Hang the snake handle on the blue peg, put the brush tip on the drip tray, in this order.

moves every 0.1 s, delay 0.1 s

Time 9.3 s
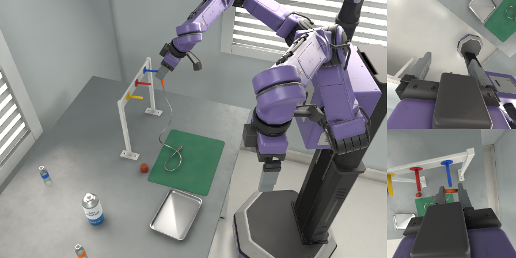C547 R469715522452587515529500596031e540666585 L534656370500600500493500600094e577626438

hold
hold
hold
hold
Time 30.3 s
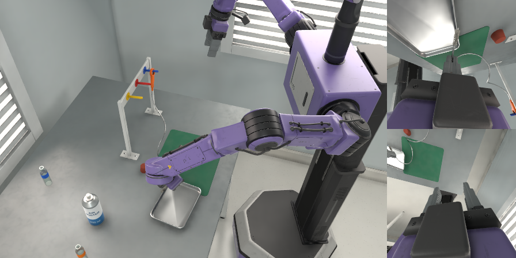C547 R513692527480598497486500599056e559659602 L484764441513585552427473563002e543665406

L501499498506475503500
L501499498506476503500
L501498498506477503500
L501499498505480503500
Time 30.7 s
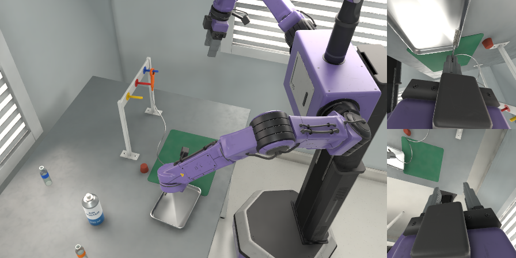C547 R513692527480598497486500599056e559659602 L484764441495581558414467539002e548661399

L501499498503485503500
L501500499502491502500
hold
hold
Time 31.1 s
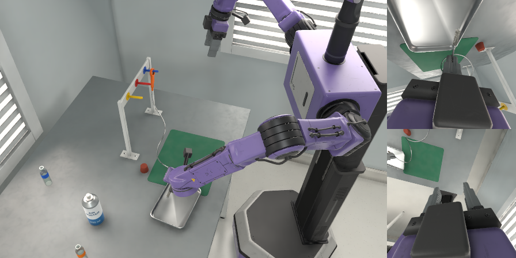C547 R513692527480598497486500599056e559659602 L484763440484579560410464523002e550659396

hold
hold
L500501501499496500500
L500503501498492500500
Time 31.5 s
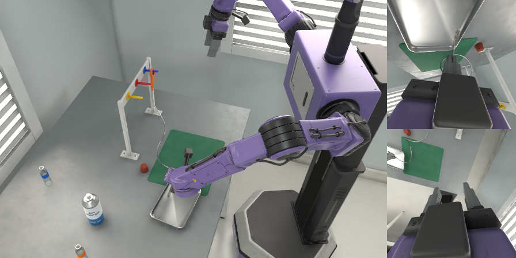C547 R513692527480598497486500599056e559659602 L484764440483578559410463522002e550659395

L499505501496487501500
L499507501495482501500
L500508501493479501500
L501509501493477501500
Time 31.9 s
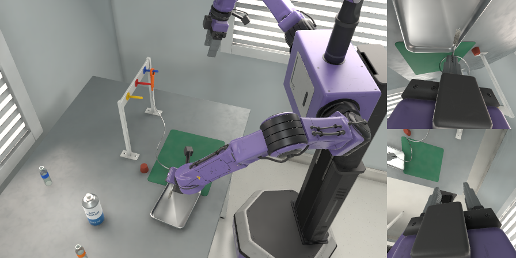C547 R513692527480598497486500599056e559659602 L484766441473581552407463508002e551657397

L500509500493476501500
L500509499493476501500
L500510498492476500500
L500510497492476499500
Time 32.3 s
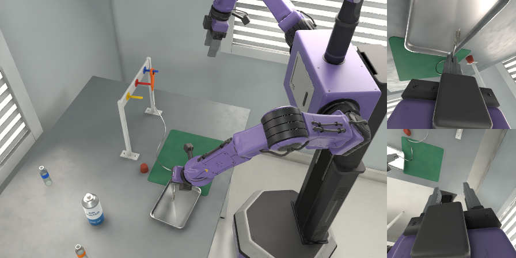C547 R513692527480598497486500599056e559659602 L484768440461584537408463487002e551655399

L499509497492476499500
L499509498493477498500
L498507500496480499500
L497504504500485499500
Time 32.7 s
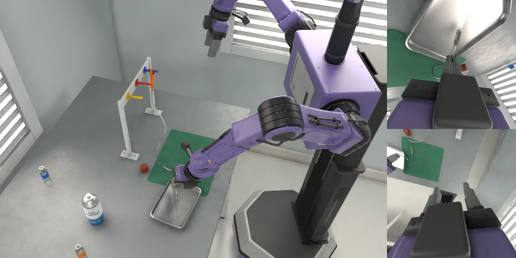C547 R513692527480598497486500599056e559659602 L484771440455587520413463468002e549653407

L495501509505491501500
L494498514509497502500
L493496516512500502500
L492494516512502503500
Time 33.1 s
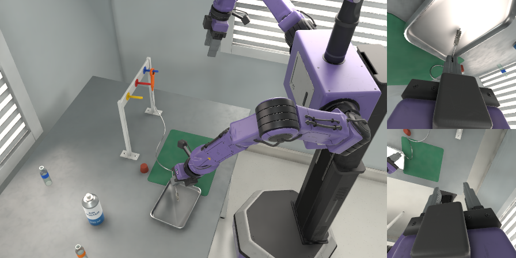C547 R513692527480598497486500599056e559659602 L482771444452585523416464459002e548656403

L493494516513503503500
L492494516512503503500
L494495514511503502500
L494495512510502502500
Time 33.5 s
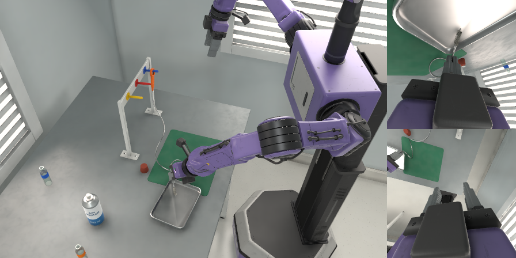C547 R513692527480598497486500599056e559659602 L480769449451580535416467457002e549662395

hold
hold
L499499502
hold
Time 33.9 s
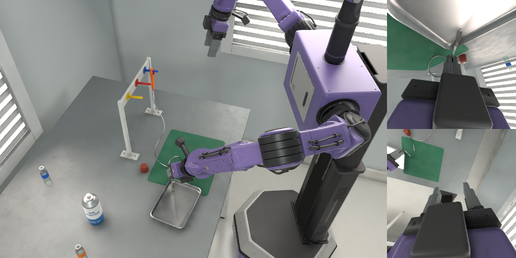C547 R513692527480598497486500599056e559659602 L479769450451577540416469456002e550665392

hold
hold
L500500500500500500534
hold
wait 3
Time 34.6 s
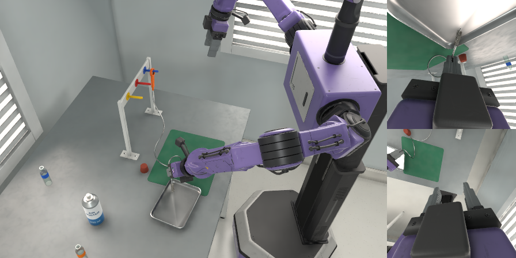C547 R513692527480598497486500599056e559659602 L479769451450577540416469456002e550665392

hold
hold
hold
hold
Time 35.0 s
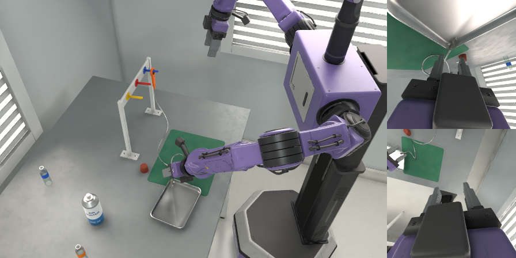C547 R513692527480598497486500599056e559659602 L479769451450577540416469456036e550665392

hold
hold
hold
hold
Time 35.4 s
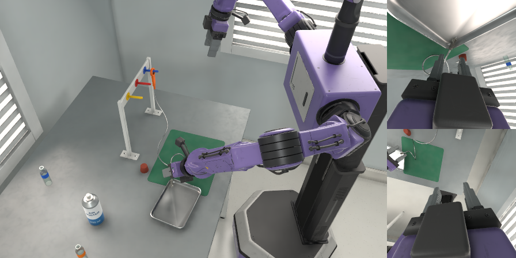C547 R513692527480598497486500599056e559659602 L479769451450577540416469456036e550665392

hold
hold
hold
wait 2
L503490497
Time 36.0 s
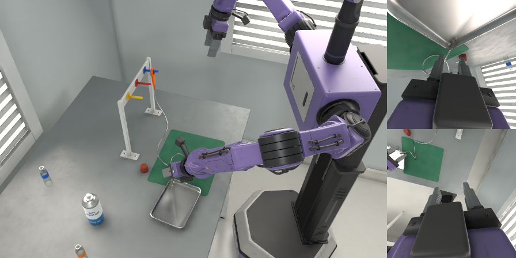C547 R513692527480598497486500599056e559659602 L479769451450577540416469456036e550665392

L507478495
L511461491
L515448489
L517439486
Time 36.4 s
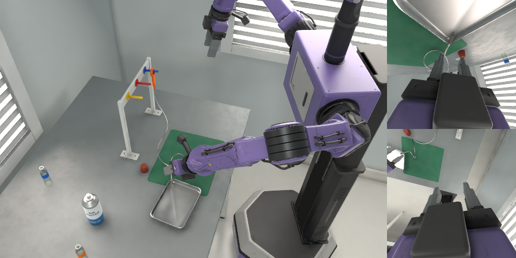C547 R513692527480598497486500599056e559659602 L481759448450577540416469456036e555655392

L518434485
L518434484
L518437485
L515448487
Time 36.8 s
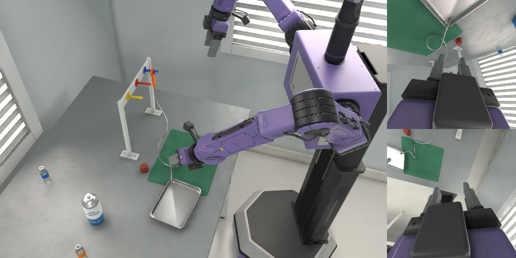C547 R513692527480598497486500599056e559659602 L487739444450577540416469456036e568636400

L512460490
L507476494
hold
hold
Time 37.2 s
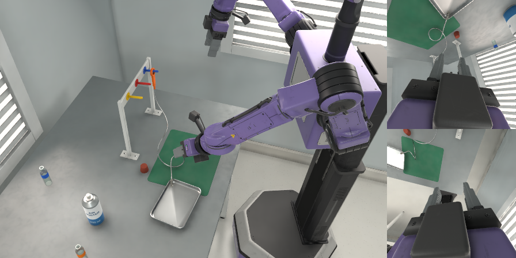C547 R514692527480598497486500599056e559659602 L490729441450577540416469456036e577629406

hold
hold
hold
hold
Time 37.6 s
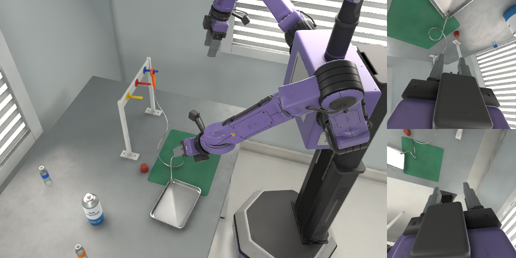C547 R513692527480598497486500599056e559659602 L490729441450577540416469456036e577629406

hold
hold
hold
hold
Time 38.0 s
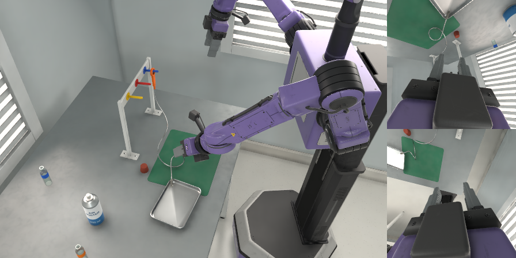C547 R513692527480598497486500599056e559659602 L490729441450577540416469456036e577629406

hold
hold
hold
hold
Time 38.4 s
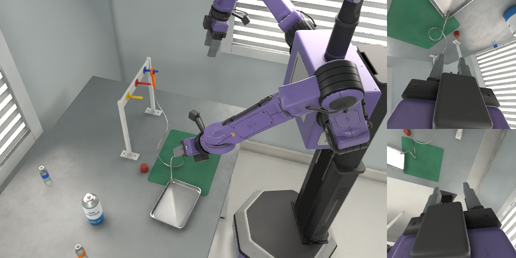C547 R513692527480598497486500599056e559659602 L490729441450577540416469456036e577629406

done
